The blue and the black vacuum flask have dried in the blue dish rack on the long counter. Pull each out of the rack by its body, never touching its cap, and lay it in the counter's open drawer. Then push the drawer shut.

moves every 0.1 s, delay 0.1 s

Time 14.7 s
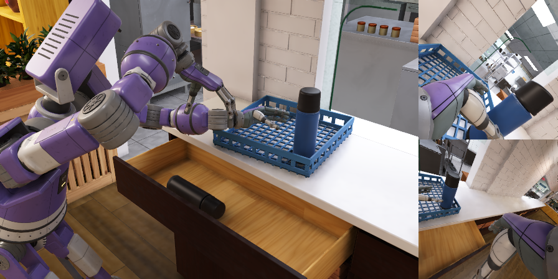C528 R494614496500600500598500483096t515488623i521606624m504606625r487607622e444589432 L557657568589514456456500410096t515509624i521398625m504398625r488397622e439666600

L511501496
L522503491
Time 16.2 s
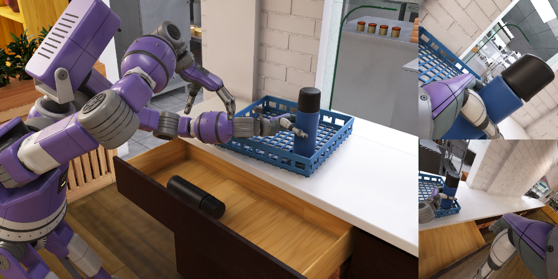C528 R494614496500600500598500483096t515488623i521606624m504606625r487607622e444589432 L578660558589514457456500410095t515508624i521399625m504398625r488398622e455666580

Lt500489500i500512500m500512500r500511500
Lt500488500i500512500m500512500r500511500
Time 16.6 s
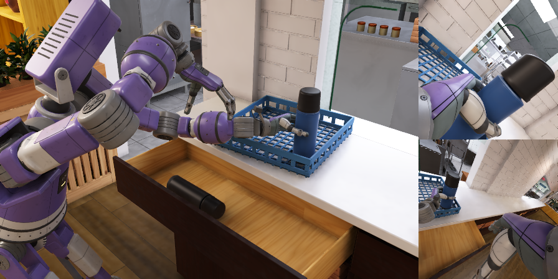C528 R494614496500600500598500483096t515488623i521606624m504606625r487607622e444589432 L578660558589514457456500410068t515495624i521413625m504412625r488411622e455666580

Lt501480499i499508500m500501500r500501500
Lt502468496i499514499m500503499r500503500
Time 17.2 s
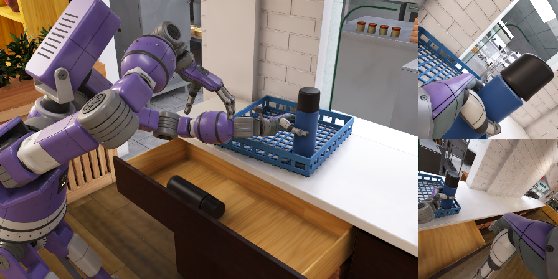C528 R494614496500600500598500483096t515488623i521606624m504606625r487607622e444589432 L578660558589514457456500410064t516493624i521415625m504413625r487412622e455666580

L499477499501500501500
L497469497502501503500
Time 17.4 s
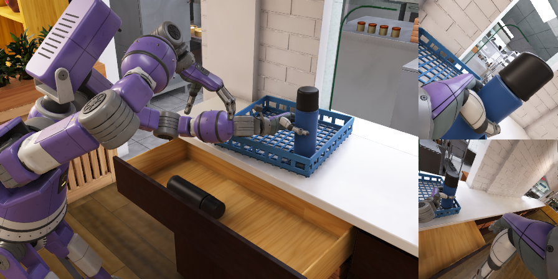C528 R494614496500600500598500483096t515488623i521606624m504606625r487607622e444589432 L578658558589515457456500410064t514493624i521415625m504413625r487412622e456665580

L493461493505502507500e508476512
L490459490507502511500e510470512
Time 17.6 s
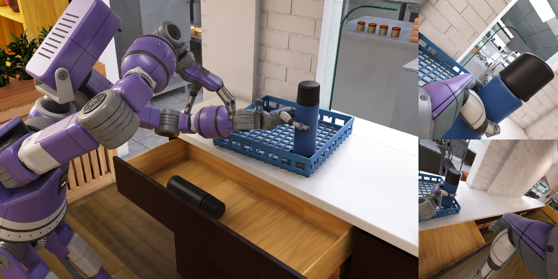C528 R494614496500600500598500483096t515488623i521606624m504606625r487607622e444589432 L578652558589517457456500410064t514493624i521415625m504413625r487412622e457663581

L487463486508503515500
L485472482509504516500
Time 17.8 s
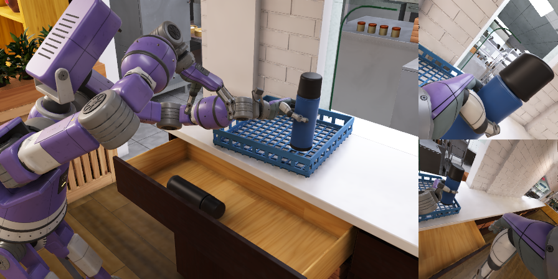C528 R494614496500600500598500483096t515488623i521606624m504606625r487607622e444589432 L576644556587526457455501411064t514493624i521415625m504413625r487412622e459657584

L482480479509505517500
L480488478509505517500
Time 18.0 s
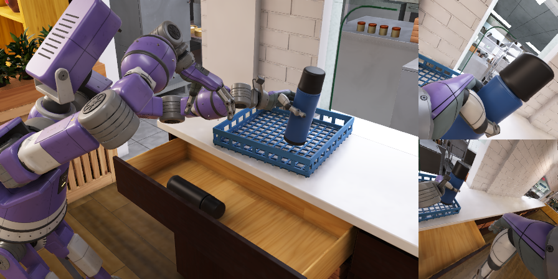C528 R494614496500600500598500483096t515488623i521606624m504606625r487607622e444589432 L572639552582538457453502412064t514493624i521415625m504413625r487412622e461651584

L479496477508505517500
L478502475508505517500
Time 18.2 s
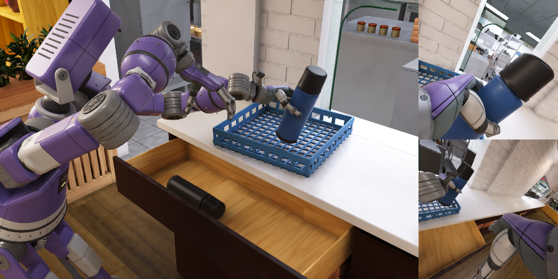C528 R494614496500600500598500483096t515488623i521606624m504606625r487607622e444589432 L568637548575551457450501414064t514493624i521415625m504413625r487412622e463647583

L478512476507505517500
L478518477507505516500e505493492
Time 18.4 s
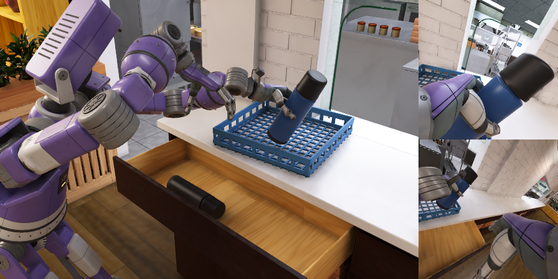C528 R494614496500600500598500483096t515488623i521606624m504606625r487607622e444589432 L563638542566562458446500416064t514493624i521415625m504413625r487412622e465645581

L478526478508505517500
L480530480508505517500
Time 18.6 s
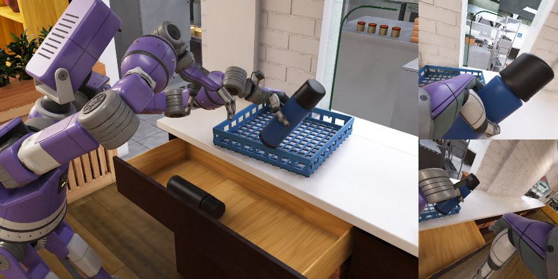C528 R494614496500600500598500483096t515488623i521606624m504606625r487607622e444589432 L558642537557571459444497417064t514493624i521415625m504413625r487412622e466644579

L480538481508506517500
L481542482508506516500t504467495
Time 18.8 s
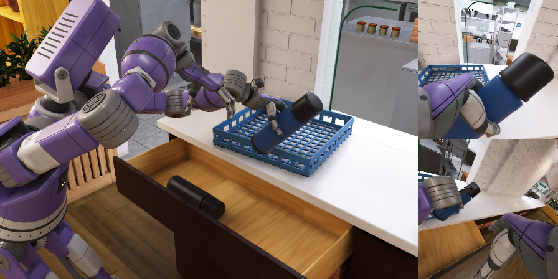C528 R494614496500600500598500483096t515488623i521606624m504606625r487607622e444589432 L552651532543582462440495420064t514493624i521415625m504413625r487412622e467645576

L482544483508506515500
L481547482508506515500e502510489
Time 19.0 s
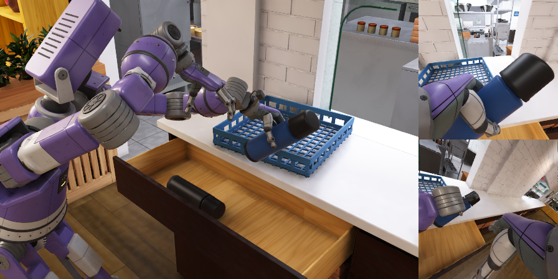C528 R494614496500600500598500483096t515488623i521606624m504606625r487607622e444589432 L549658530535587465438493422064t515493624i521415625m504413625r487412622e467646575

L482546483508505514500e502510488
L483546483508505513500e501511485
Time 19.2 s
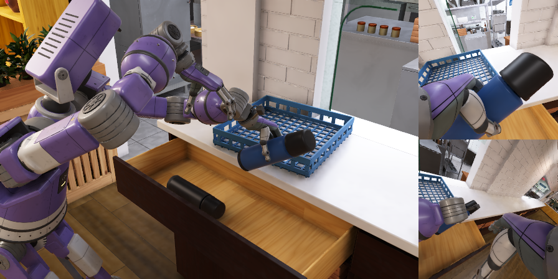C528 R494614496500600500598500483096t515488623i521606624m504606625r487607622e444589432 L544668526523592469436491424064t516493624i521415625m504413625r487412622e467648573

L484546481509505513500e501512481
L483546481510505513500t501467495e502512477
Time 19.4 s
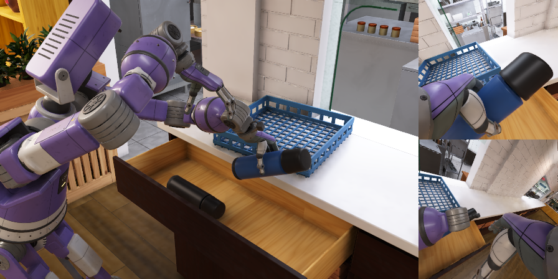C528 R494614496500600500598500483096t515488623i521606624m504606625r487607622e444589432 L540678523513596474434489426064t516493624i521415625m504414625r487412622e467651570

L482548480510505513500e501513474
L484546480510505512500e500511472
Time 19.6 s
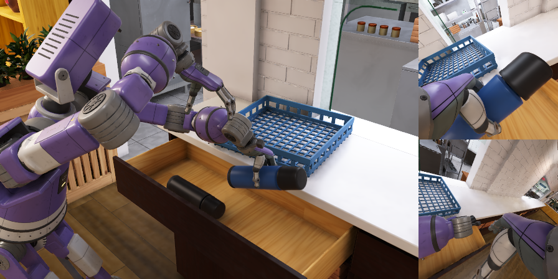C528 R494614496500600500598500483096t515488623i521606624m504606625r487607622e444589432 L536689519503598481433488427064t516493624i521415625m504414625r487412622e468654565

L485544481509504511500e500511471
L485545482509504510500t500467495e498512471
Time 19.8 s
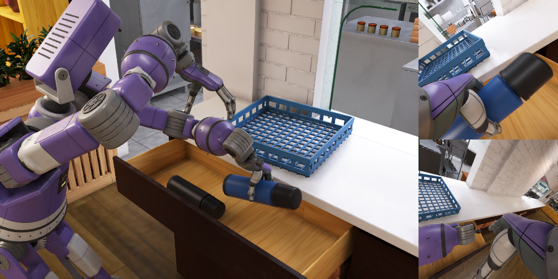C528 R494614496500600500598500483096t515488623i521606624m504606625r487607622e444589432 L533699515494599488431487429064t516493624i521415625m504414625r487412622e467656559

L489539486507503507500e497510475
L492532489505502505500e497508479
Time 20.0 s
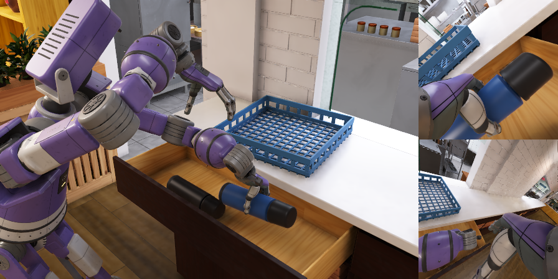C528 R494614496500600500598500483096t515488623i521606624m504606625r487607622e444589432 L528711511484599497430487430064t516493624i521415625m504414625r487412622e467660550

L495525494503501503500e497507485
L497518497501501502500e497505491
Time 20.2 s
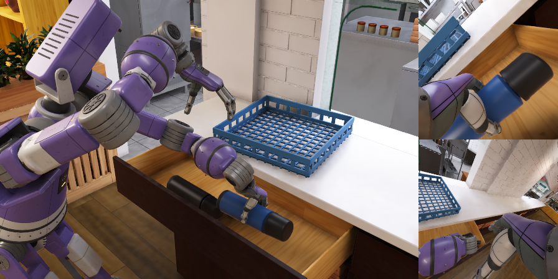C528 R494614496500600500598500483096t515488623i521606624m504606625r487607622e444589432 L527717509481598500429486430064t516493624i521415625m504414625r487412622e466661546

L499509499t499467494i499518498r501504500
L500502499500500500500
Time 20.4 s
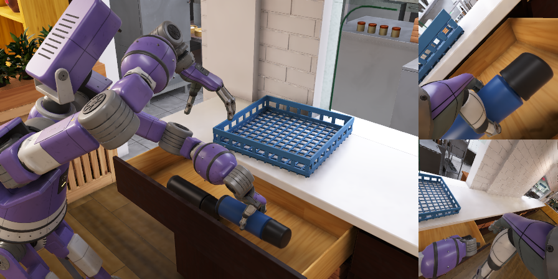C528 R494614496500600500598500483096t515488623i521606624m504606625r487607622e444589432 L526720509480598501429486431064t516493624i521415625m504414625r487412622e466662546

hold
L500498500
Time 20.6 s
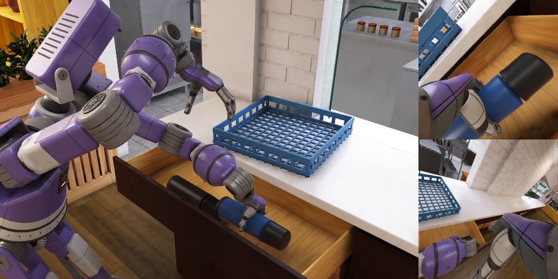C528 R494614496500600500598500483096t515488623i521606624m504606625r487607622e444589432 L526721508480598501429486431064t515493624i521415625m504413625r488412622e465662545

L500500501
L500509501
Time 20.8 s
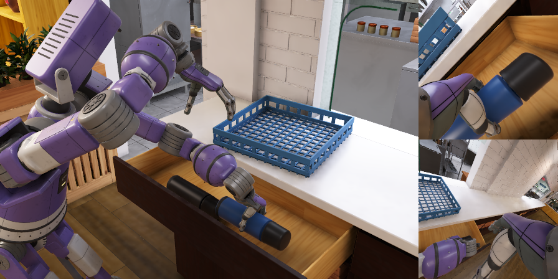C528 R494614496500600500598500483096t515488623i521606624m504606625r487607622e444589432 L526721508480598501429486431064t515493624i521415625m504413625r488412622e465662545

L501519501
L501525501
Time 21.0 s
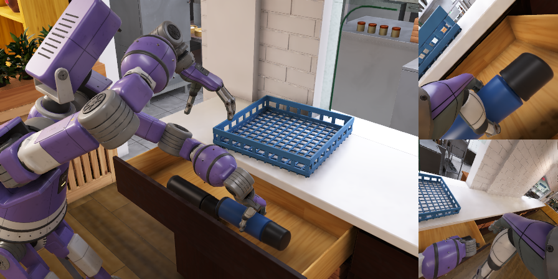C528 R494614496500600500598500483096t515488623i521606624m504606625r487607622e444589432 L526723509480598501429486431064t515493624i521415625m504413625r488412622e465662545

L501526501
L501524501500500499500
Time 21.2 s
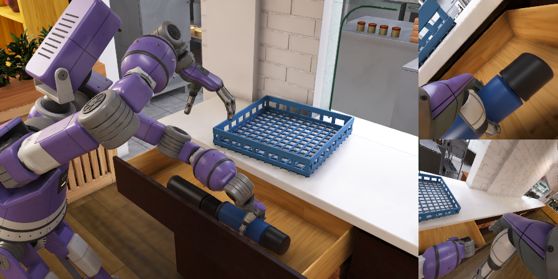C528 R494614496500600500598500483096t515488623i521606624m504606625r487607622e444589432 L526728509480598501429486431064t515493624i521415625m504413625r488412622e464664543

L501522501
L501517501
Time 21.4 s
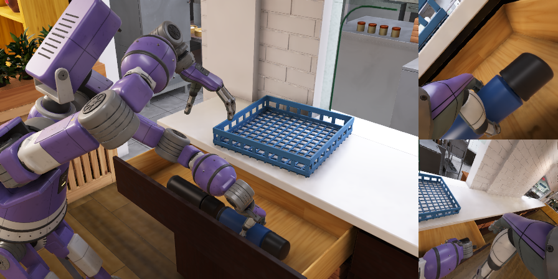C528 R494614496500600500598500483096t515488623i521606624m504606625r487607622e444589432 L527734509480598501429486431064t515493624i521415625m504413625r488412622e463666541

L501513500
L501509500
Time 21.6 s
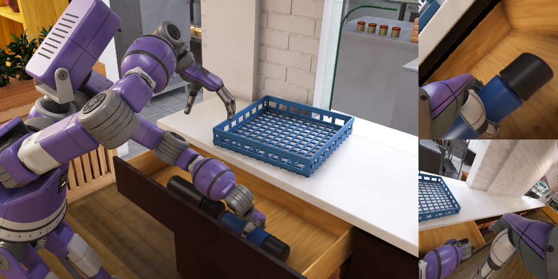C528 R494614496500600500598500483096t515488623i521606624m504606625r487607622e444589432 L527738509480598501429486431064t515493624i521415625m504413625r488412622e462667539

L500507500
hold
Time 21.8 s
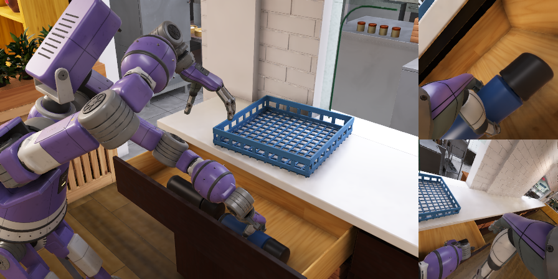C528 R494614496500600500598500483096t515488623i521606624m504606625r487607622e444589432 L527740509480598501429486431064t515493624i521415625m504413625r488412622e462667537

L500501500
hold
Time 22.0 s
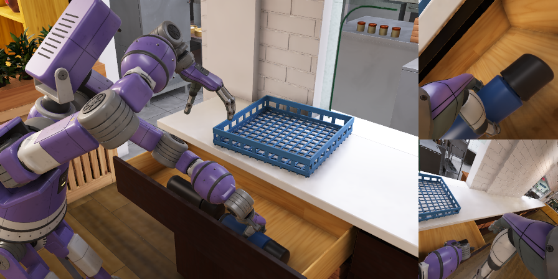C528 R494614496500600500598500483096t515488623i521606624m504606625r487607622e444589432 L527741509481598501429487431064t515493624i521415625m504414625r488412622e462667536

hold
Lt500475497i500514499m501507499r500504500
L500500501t500492500i500505500m500502500r500501500
L500499501t500501500i500499500m500499500r500499500
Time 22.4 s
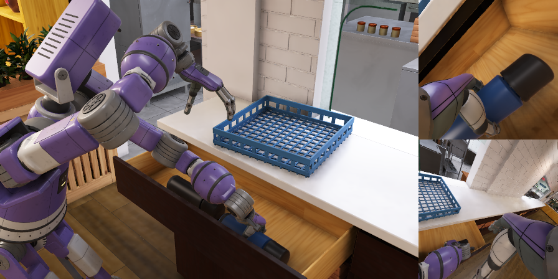C528 R494614496500600500598500483096t515488623i521606624m504606625r487607622e444589432 L527741509480598501429486431064t515493624i521415625m504414625r487412622e462667536

L500498500t500501500r500498500
L500498500t500501500i500498500m500498500r500498500
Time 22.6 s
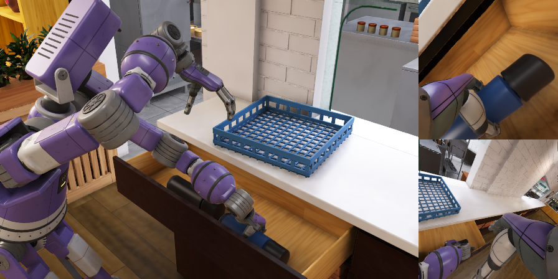C528 R494614496500600500598500483096t515488623i521606624m504606625r487607622e444589432 L527741510480598501429486431067t515495624i521415625m504413625r487411622e462667536

L500497500t500501500i500498500m500497500r500497500
L500497500t500505500i500495500m500494500r500494500
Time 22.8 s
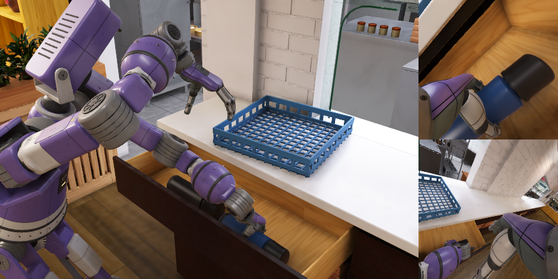C528 R494614496500600500598500483096t515488623i521606624m504606625r487607622e444589432 L527741509480598501429486431069t515496624i521413625m504412625r487410622e462667537

L500496500t500510500i500488500m500490500r500490500
L500489500t500513500i500488501m500486500r500487500
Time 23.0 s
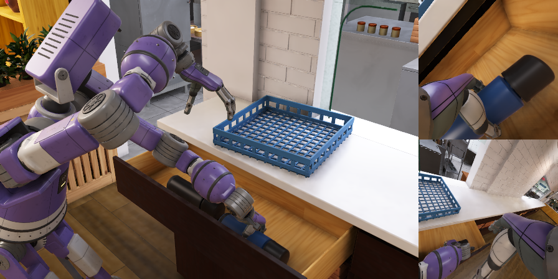C528 R494614496500600500598500483096t515488623i521606624m504606625r487607622e444589432 L527740510481598501429487431073t515497624i521411625m504409625r487408622e462667537

L501481500t500510499i500488499m500488499r500490500
L503470500i500495499m500494499r500494500e508490515
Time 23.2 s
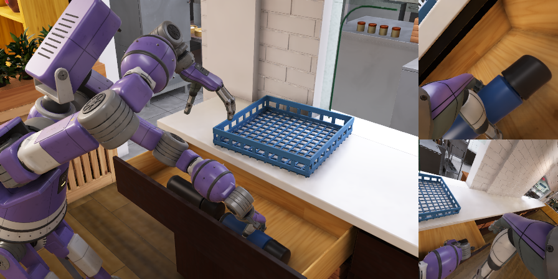C528 R494614496500600500598500483096t515488623i521606624m504606625r487607622e444589432 L527738510481598501429487431090t515506624i521401626m504401626r487400622e462667538

L504461499500500499500m500499500r500499500e510486516
L508452497500501497500i500499500e510483513
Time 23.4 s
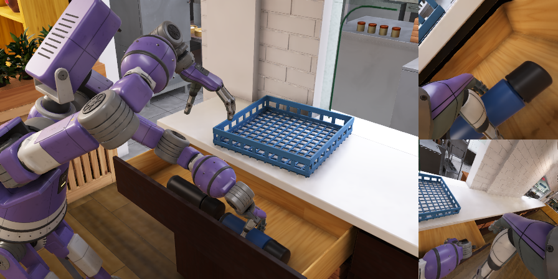C528 R494614496500600500598500483096t515488623i521606624m504606625r487607622e444589432 L528730509481598501429487431096t515510623i521397625m504395625r487394622e465664543

L511449493500502495500
L509451482500502493500
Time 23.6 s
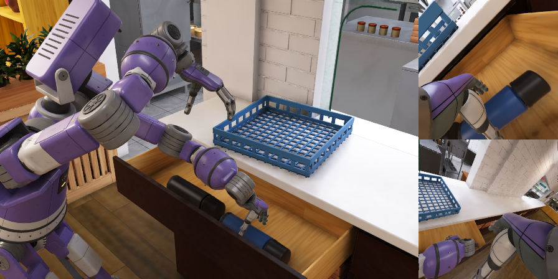C528 R494614496500600500598500483096t515488623i521606624m504606625r487607622e444589432 L529723509483599501428488431096t515511623i521396625m504396625r487395622e466662544

L503457471500502491500
L494465460500503490500
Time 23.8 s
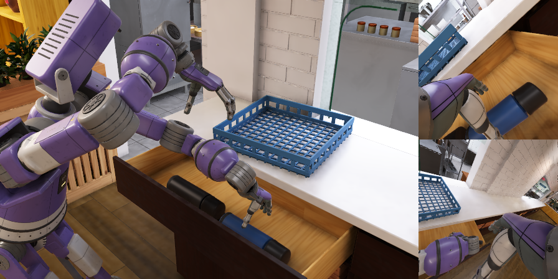C528 R494614496500600500598500483096t515488623i521606624m504606625r487607622e444589432 L532710504490599501427493432096t515511623i521395625m504396625r487395622e468657543

L486472454501503489500
L479482451501503488500e497498476
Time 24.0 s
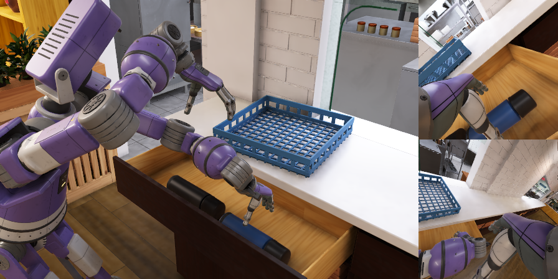C528 R494614496500600500598500483096t515488623i521606624m504606625r487607622e444589432 L531704498495600501425497434096t515511623i521396625m504396625r487395622e468656541

L475491451501503487500e495501474
L473500452501503487500
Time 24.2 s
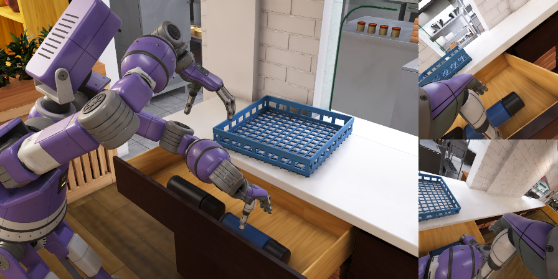C528 R494614496500600500598500483096t515488623i521606624m504606625r487607622e444589432 L527700488505600502424505435096t515511623i521396625m504396625r487395622e467656536

L471506450501503487500e489505466
L470511451501503486500e490499464
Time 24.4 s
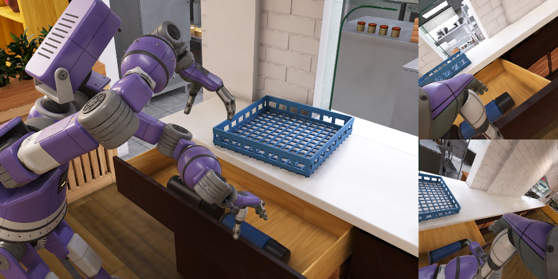C528 R494614496500600500598500483096t515488623i521606624m504606625r487607622e444589432 L520700475516599502423514437096t515511623i521396625m504396625r487395622e464657527

L471515454502502485500e487498462
L470524465502501484500e480511466
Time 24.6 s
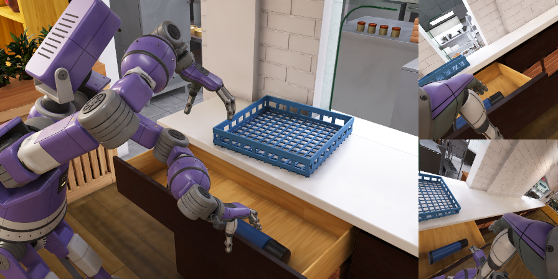C528 R494614496500600500598500483096t515488623i521606624m504606625r487607622e444589432 L514702465527596503424523439096t515511623i521396625m504396625r487395622e462657519

L469531477503500483500e473523473
L470538496503498483500e471533485
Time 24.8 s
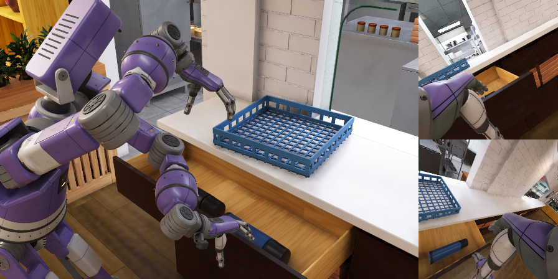C528 R494614496500600500598500483096t515488623i521606624m504606625r487607622e444589432 L510706459535593504426531440096t515511623i521396625m504396625r487395622e459658515

L474539511504495484500e470539496
L480535519504495486500e472537502
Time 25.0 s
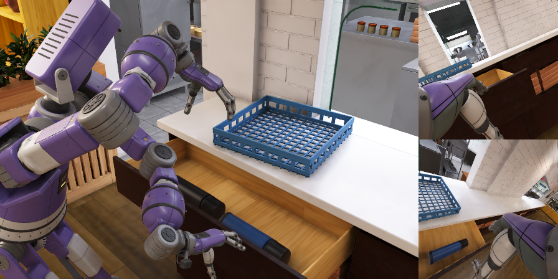C528 R494614496500600500598500483096t515488623i521606624m504606625r487607622e444589432 L504713458547588507431541440096t515511623i521396625m504396625r487395622e453665512

L486530518503496490500e475530503
L493523515502497493500e481520503
